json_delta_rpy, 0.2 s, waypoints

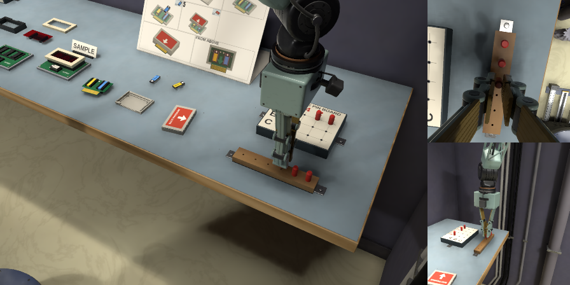R 716 614 905, 1 0 -100, 0 -100 0, 11. Camera 891 49 1514, -38 60 -70, 86 51 -3

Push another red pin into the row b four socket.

{"arm": {"position": {"x": -5.2, "y": 47.4, "z": 45.9}, "rotation": {"roll": -0.1, "pitch": 0.3, "yaw": -0.2}, "grip": 0.00}}
